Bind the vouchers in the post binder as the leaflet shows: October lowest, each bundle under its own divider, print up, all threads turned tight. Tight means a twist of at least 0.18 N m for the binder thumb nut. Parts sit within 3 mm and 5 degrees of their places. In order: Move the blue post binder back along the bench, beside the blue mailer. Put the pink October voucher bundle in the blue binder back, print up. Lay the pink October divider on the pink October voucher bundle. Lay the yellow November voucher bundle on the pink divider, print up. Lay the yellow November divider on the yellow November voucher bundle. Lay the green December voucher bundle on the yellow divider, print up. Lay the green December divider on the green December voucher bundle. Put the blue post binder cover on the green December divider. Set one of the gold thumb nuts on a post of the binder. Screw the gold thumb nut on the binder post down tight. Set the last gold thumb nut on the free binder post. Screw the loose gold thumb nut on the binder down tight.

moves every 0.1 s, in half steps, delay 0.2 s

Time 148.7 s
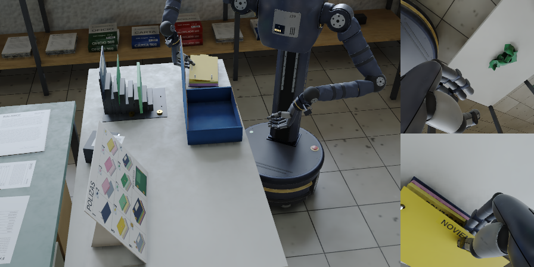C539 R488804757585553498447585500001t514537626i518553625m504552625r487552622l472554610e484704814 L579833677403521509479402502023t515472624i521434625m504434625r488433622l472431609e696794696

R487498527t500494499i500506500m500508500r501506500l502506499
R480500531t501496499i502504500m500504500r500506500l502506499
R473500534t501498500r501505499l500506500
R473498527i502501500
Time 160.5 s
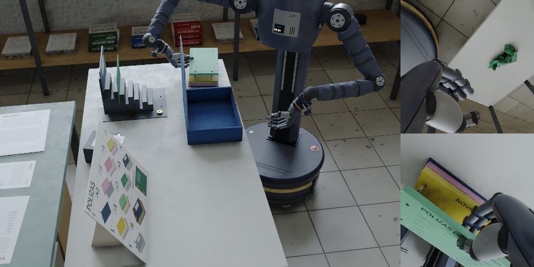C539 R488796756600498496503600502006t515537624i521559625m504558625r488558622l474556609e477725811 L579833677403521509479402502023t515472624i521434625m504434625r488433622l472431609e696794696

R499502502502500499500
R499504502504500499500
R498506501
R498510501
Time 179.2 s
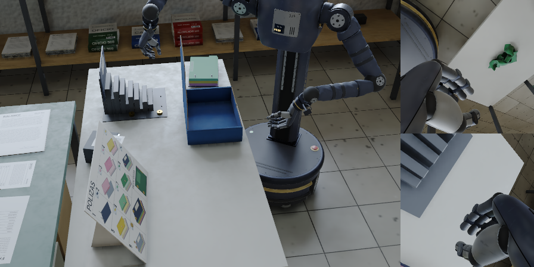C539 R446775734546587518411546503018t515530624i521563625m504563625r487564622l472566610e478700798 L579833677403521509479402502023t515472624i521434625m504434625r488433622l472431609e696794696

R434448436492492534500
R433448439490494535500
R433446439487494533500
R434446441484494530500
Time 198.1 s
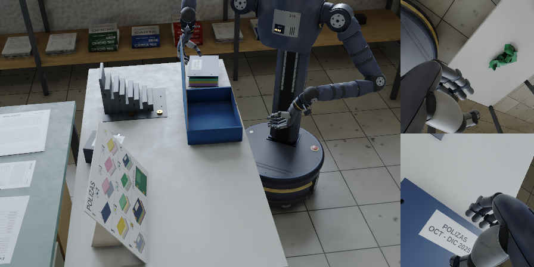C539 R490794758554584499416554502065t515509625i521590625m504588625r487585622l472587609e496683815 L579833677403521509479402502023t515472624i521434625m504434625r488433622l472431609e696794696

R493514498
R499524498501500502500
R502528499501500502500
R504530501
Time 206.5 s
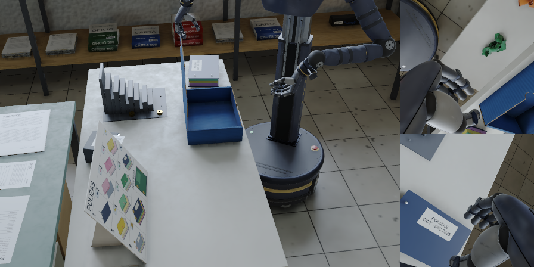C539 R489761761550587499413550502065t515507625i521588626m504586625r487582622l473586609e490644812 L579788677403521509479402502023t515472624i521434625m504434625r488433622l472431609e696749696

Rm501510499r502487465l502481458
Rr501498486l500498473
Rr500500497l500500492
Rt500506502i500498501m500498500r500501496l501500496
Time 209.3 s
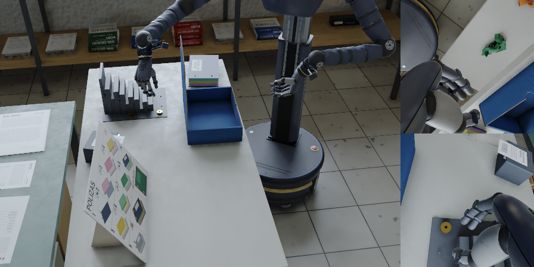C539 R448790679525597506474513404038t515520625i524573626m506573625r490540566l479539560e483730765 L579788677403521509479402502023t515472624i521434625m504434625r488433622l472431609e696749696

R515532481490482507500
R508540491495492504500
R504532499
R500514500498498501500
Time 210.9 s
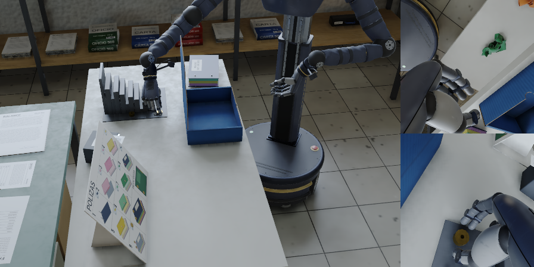C539 R453810672518598499494500400038t515520625i524573626m506573625r490540566l479539560e491737754 L579788677403521509479402502023t515472624i521434625m504434625r488433622l472431609e696749696

Rt500504500i500496500m500497500
R500500500t500506500i500494500m500495500
Rt500506500i500494500m500495500
Rt500506500i500494500m500495500
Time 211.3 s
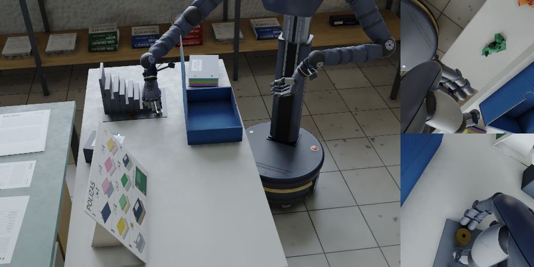C539 R453811672518598499493500400035t515522625i524571626m506571625r490540566l479539560e492738753 L579788677403521509479402502023t515472624i521434625m504434625r488433622l472431609e696749696

Rt500506500i500494500m500495500
Rt500506500i500494500m500495500
Rt500503500i500498500m500495500
Rt500504499i500497499m500498499
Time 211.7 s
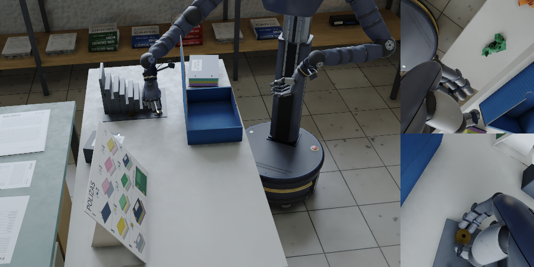C539 R453811672518598499493500400021t515528625i524564626m506565626r490540566l479539560e492738753 L579788677403521509479402502023t515472624i521434625m504434625r488433622l472431609e696749696

Rt501510497i499494498m500496498r500500499l500500498
Rt502516495i499492497m500494497r500500497l501500497
Rt501513496i499493498m500495498
Rr500500497l501501497
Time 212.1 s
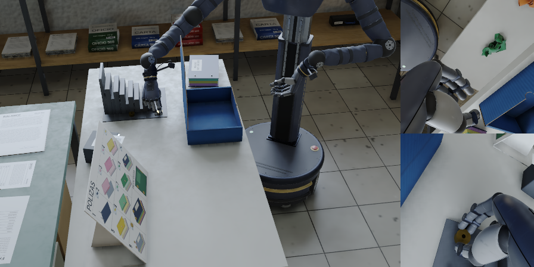C539 R453811672518598499493500400019t515529625i524563626m506564625r490540565l478539559e492738753 L579788677403521509479402502023t515472624i521434625m504434625r488433622l472431609e696749696

Rr500500497
Rl500500498
Rr500500497l500500498
hold
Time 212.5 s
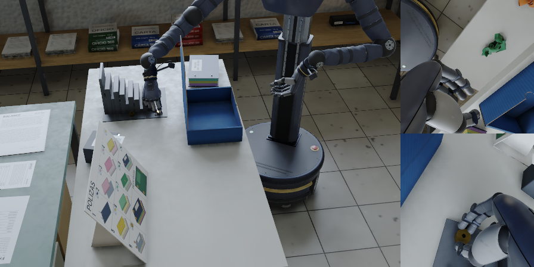C539 R453811672518598499493500400018t515530624i524563626m506564625r490540561l479540555e492738753 L579788677403521509479402502023t515472624i521434625m504434625r488433622l472431609e696749696

R498480499r500501497l500501498
R494456500
R492432509499500498500e473482542
R494420521496496495500r500501498l500501498e470478553
R506426546492490488500t501513497i498492498m500494498e474484571
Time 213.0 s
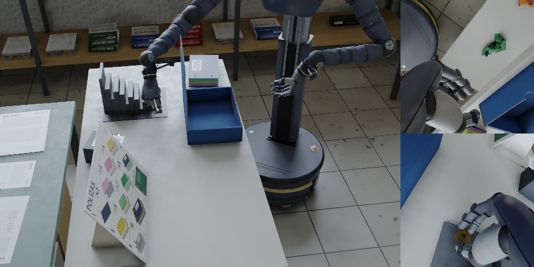C539 R453807672517598499493500400018t515530624i524563626m506564625r490541558l479540553e490737756 L579788677403521509479402502023t515472624i521434625m504434625r488433622l472431609e696749696

R518440572486484481500t501514496m500494497
R526454590486482481500t502516495i498491497m500493497r499501499
R526464597487482485500
R526472599491484490500
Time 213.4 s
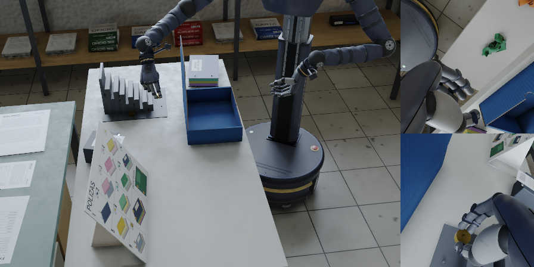C539 R454792681525597495500495400018t515530625i524563626m506564625r490542556l478541551e485734770 L579788677403521509479402502023t515472624i521434625m504434625r488433622l472431609e696749696

R526476599492486494500t501516495r500501500
R528482598495486497500
R531486599498484499500
R538488597499484502500
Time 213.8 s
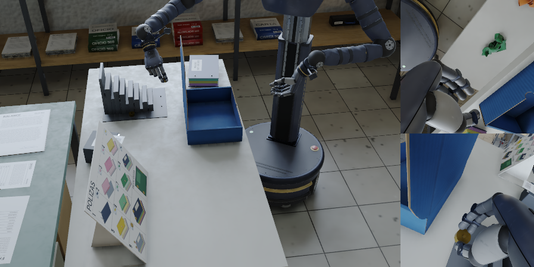C539 R460785701532594491511487401018t515530624i524563626m506564625r490543556l478541551e484731792 L579788677403521509479402502023t515472624i521434625m504434625r488433622l472431609e696749696

R547490590500484506500
R565494576503482510500e515448577
R581496561504482511500e519454568
R595502538505482509500e520470552
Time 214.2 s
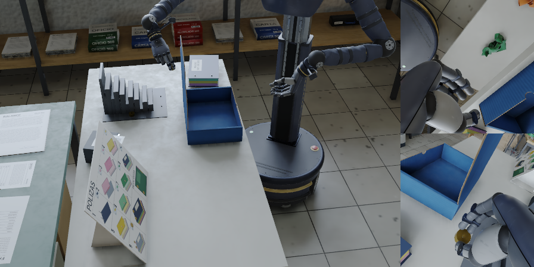C539 R467782722531595493522486403018t515530624i524563626m506564625r490543556l478541551e486722812 L579788677403521509479402502023t515472624i521434625m504434625r488433622l472431609e696749696

R602508519505484509500e514480533
R603510502505486509500e506482519
R603512494507488508500
R599514488507490508500
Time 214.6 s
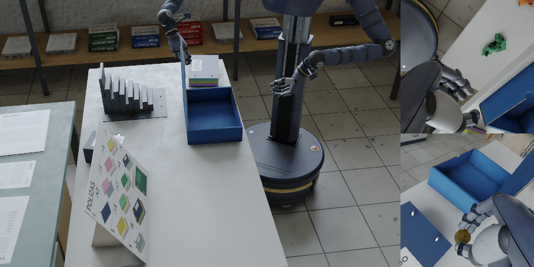C539 R486783731523597499535491407018t515530624i524563626m506564625r490543556l478541551e490715823 L579788677403521509479402502023t515472624i521434625m504434625r488433622l472431609e696749696

R595516488509492508500
R569524492506494505500
R536532495
R514526498
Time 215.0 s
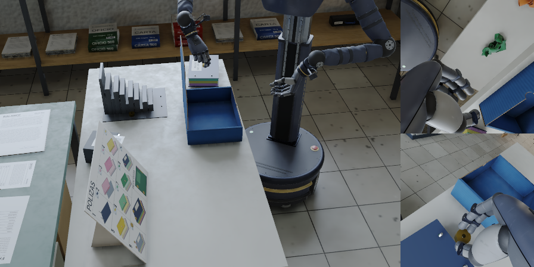C539 R508786730516598507543499410018t515530624i524563626m506564625r490543556l478541551e487711822 L579788677403521509479402502023t515472624i521434625m504434625r488433622l472431609e696749696

R504512499500500500500
hold
hold
hold
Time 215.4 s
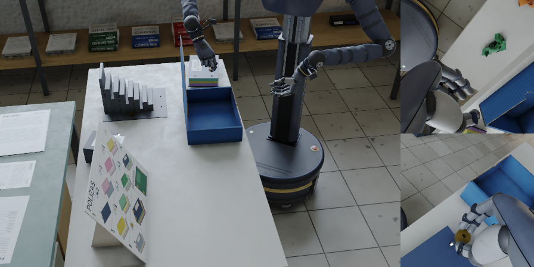C539 R512791730515599508544500410018t515530624i524563626m506564625r490543556l478541551e487715820 L579788677403521509479402502023t515472624i521434625m504434625r488433622l472431609e696749696

Re512516507
Re529540514
Re541554517
Re546556513
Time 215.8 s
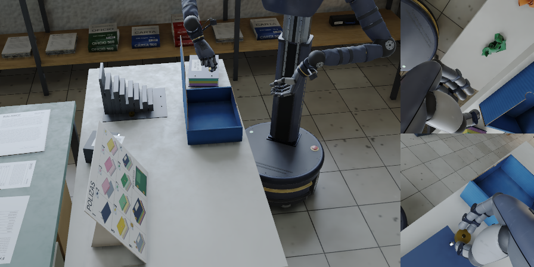C539 R512791729515599508544500410018t515530624i524563626m506564625r490543556l478541551e488716820 L579788677403521509479402502023t515472624i521434625m504434625r488433622l472431609e696749696

Re549556508
Re541548504
hold
hold
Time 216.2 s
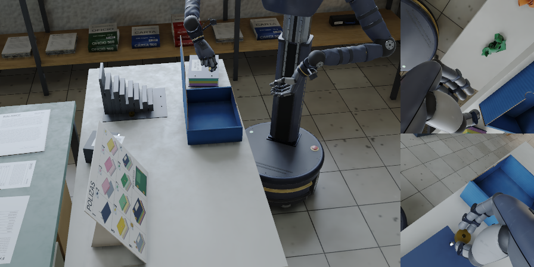C539 R512791730515599507544500410018t515530624i524563626m506564625r490543556l478541551e498728824 L579788677403521509479402502023t515472624i521434625m504434625r488433622l472431609e696749696

hold
hold
R502516506
R503532510
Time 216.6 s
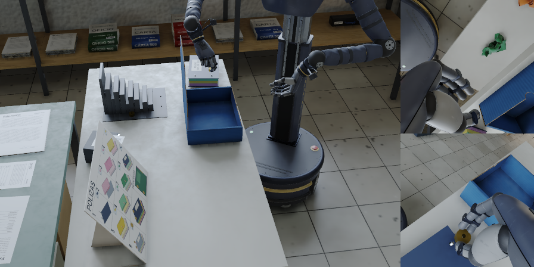C539 R512791729515599508544500410018t515530624i524563626m506564625r490543556l478541551e500731824 L579788677403521509479402502023t515472624i521434625m504434625r488433622l472431609e696749696

R503534510
R501524504
R500516500
R500512500
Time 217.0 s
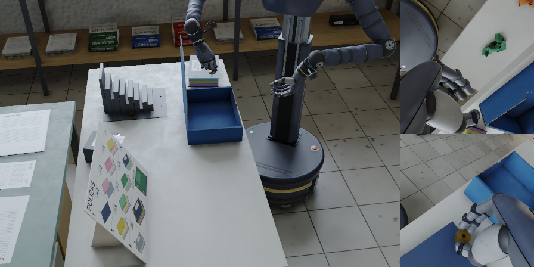C539 R513797731515599508544500410018t515530624i524563626m506564625r490543556l478541551e502733824 L579788677403521509479402502023t515472624i521434625m504434625r488433622l472431609e696749696

R501508502
hold
hold
hold
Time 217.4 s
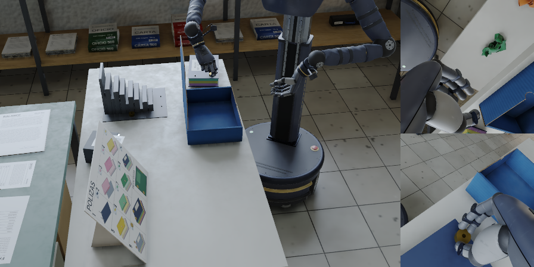C539 R513799731515599507544500410018t515531624i524563626m506564625r490543556l478541551e503734824 L579788677403521509479402502023t515472624i521434625m504434625r488433622l472431609e696749696

hold
R501500502500516500500
R501500502500532500500
R501500502500540500500e544514526
R501500502500540500500
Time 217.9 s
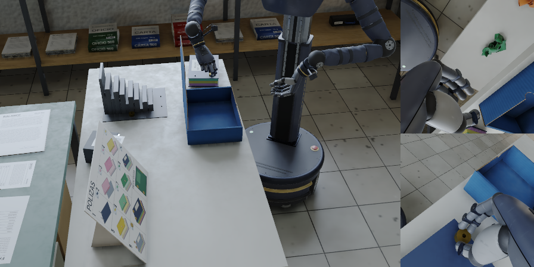C539 R513799731516599506533500406018t514531624i524563626m507564625r490543556l478541551e506734826 L579788677403521509479402502023t515472624i521434625m504434625r488433622l472431609e696749696

R501500502500540500500
R501500502500538500500
R501500502500538500500
R501500502500540500500
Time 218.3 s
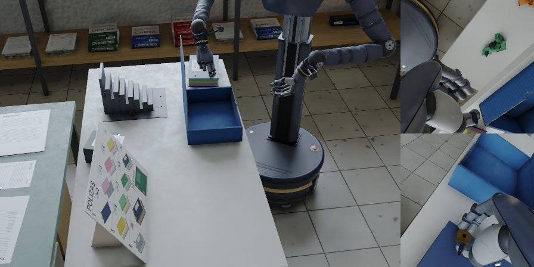C539 R513799731517598501508500400018t514531624i524563626m507564625r490543556l478541551e513737830 L579788677403521509479402502023t515472624i521434625m504434625r488433622l472431609e696749696

R501500502501540502500
R501500502501538502500
R501500502500538500500
R501500502500540500500t503515495m499492497
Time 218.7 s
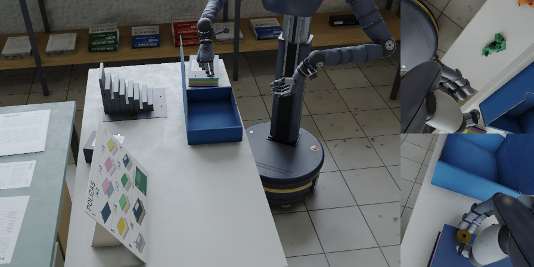C539 R513799731517599496479500402018t514531624i524563626m507564625r490543556l478541551e527742833 L579788677403521509479402502023t515472624i521434625m504434625r488433622l472431609e696749696

R501500502502540499500
R501500502500538500500e590530472
R501500502501538502500e582522473
R502500501501536502500t502511497i499493498m500494498e554510484
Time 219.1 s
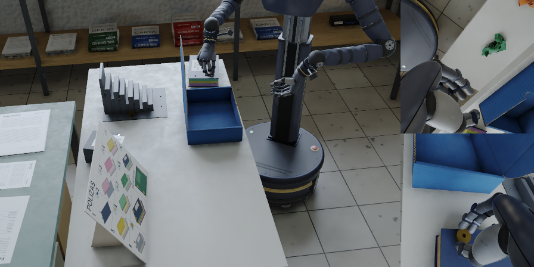C539 R513799731516598492452500413018t515531624i524563626m506564625r490543556l478541551e545749831 L579788677403521509479402502023t515472624i521434625m504434625r488433622l472431609e696749696

R501500502500522500500t500504499i500497499m500498499e518502497
R500500500500508500500t500499500i500501500m500501500e493498504
R500500500t500498500i500502500m500502500
Rt500497500i499503500m500503500
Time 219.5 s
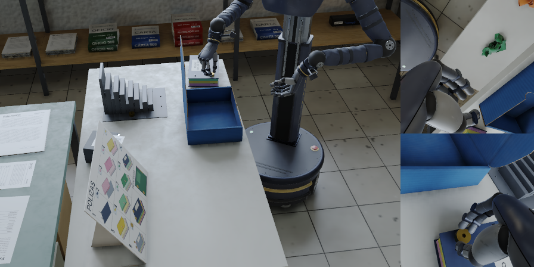C539 R513799731513598489434500425020t515530624i524564626m506565625r490543556l478541551e556751828 L579788677403521509479402502023t515472624i521434625m504434625r488433622l472431609e696749696

Rt500496500i500504500m500504500
Rt500491500i500511500m500508500r500498503l500500503
Ri500508500r500497504l500499503
Rr500499505l501498506
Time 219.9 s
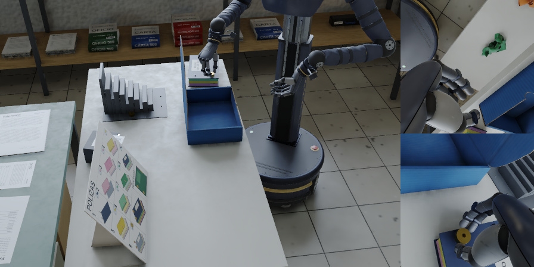C539 R513799731513599489434500425027t515526624i524568626m506569625r490543556l478541551e555751829 L579788677403521509479402502023t515472624i521434625m504434625r488433622l472431609e696749696

Rr500499503l500499503
Rl500500503
Rr500500502l500500502e490496503
Ri500499500r500500502
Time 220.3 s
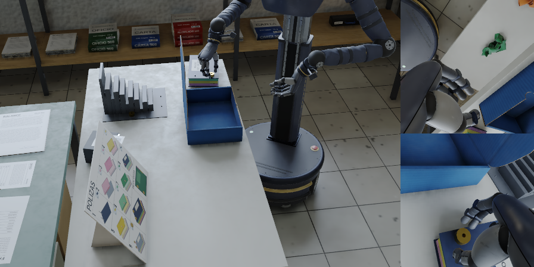C539 R513799731513599489434500424040t515519624i524575626m506574625r490541561l478540556e555751829 L579788677403521509479402502023t515472624i521434625m504434625r488433622l472431609e696749696

Rr500500502e489496505
Rr500500502l501500501
R502498499503500503500r500500502
R502498499509500508500r500500502
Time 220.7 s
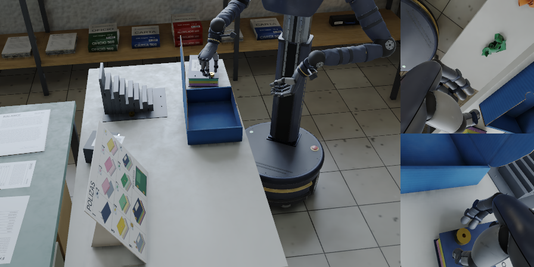C539 R513799731513599489434500424040t515519624i524574626m506574625r490540564l478540558e553751829 L579788677403521509479402502023t515472624i521434625m504434625r488433622l472431609e696749696

R501500498512500513500l500499501
R501500498513500515500e500510487
R501500498510500512500e488504495
R499500498507500508500
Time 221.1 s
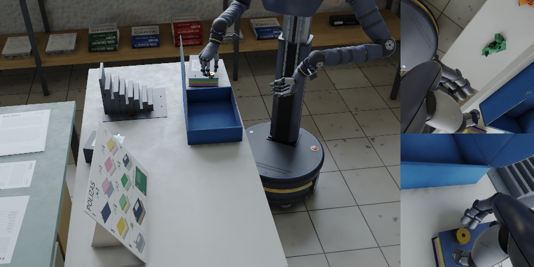C539 R513799731506600495434500425040t515519624i524574626m506574625r490540566l479539559e555752827 L579788677403521509479402502023t515472624i521434625m504434625r488433622l472431609e696749696

R499500498504500505500e493502498
hold
hold
hold
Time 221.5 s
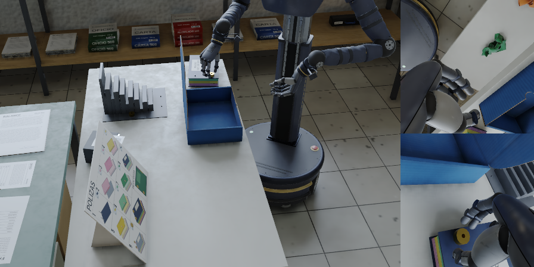C539 R513799731500600499434500425040t515519624i524574626m506574625r490540566l479539560e553753826 L579788677403521509479402502023t515472624i521434625m504434625r488433622l472431609e696749696

R502502501502496499500t500502500i500498500m500499500
R504502501502488501500t501507499i500496499m500497499r500500499l500500499
R502502499501456502500t500501500i500498500m500499500r500500501l501500500
R500500500500420500500t500506499i500496499m500497499r500500499l500500499e353438547
R497500503501404498500t500499500i499500500m501500500r500500501l500500501e349432532
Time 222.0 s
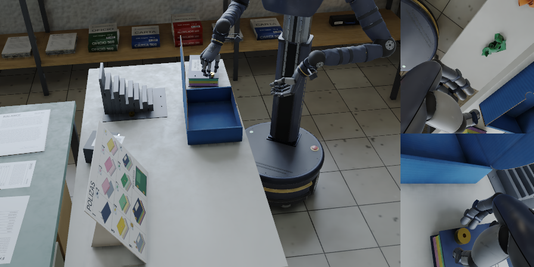C539 R514799731500600500440500420034t515523624i524571625m506573625r490540565l478539559e545750829 L579788677403521509479402502023t515472624i521434625m504434625r488433622l472431609e696749696

R496500501499402498500t500505500i500497500m500498500r500500499l500500499e364434508
R501500498498400499500t500498501i500501501m500501501r500500501l501500500e347420486
R503498497499398498500m500499501e331404460
R498498499501398498500l500500501e350414435
